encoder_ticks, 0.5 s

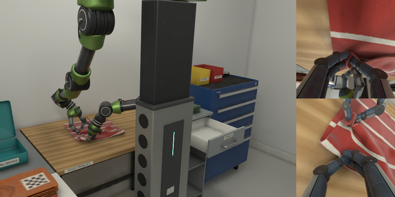R joints -58 -4 87 1 -51 107, 381 103 820, 63 -12 -77, 35 -84 41, 0, tips 0 1 143, 12 2 146, -12 4 144. L joints -5 32 37 38 -99 96, 490 128 833, -53 10 -84, -12 -99 -4, 0, tips 0 15 144, 12 -1 145, -12 -1 146. Torso joints 739. Base. Camera -925 799 1497, 73 -63 -28, -65 -76 3
1391,1999,3033,2065,1470,3262,0,0,1,143,12,2,146,-12,4,144,1994,2411,2471,2475,918,3144,0,0,15,144,12,-1,145,-12,-1,146,739,0,0,2048

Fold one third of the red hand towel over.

1393,1999,3025,2069,1476,3258,0,0,17,133,12,-13,137,-12,-10,138,2006,2282,2715,2485,945,3091,16,0,17,146,12,-16,147,-12,-17,147,739,0,0,2048
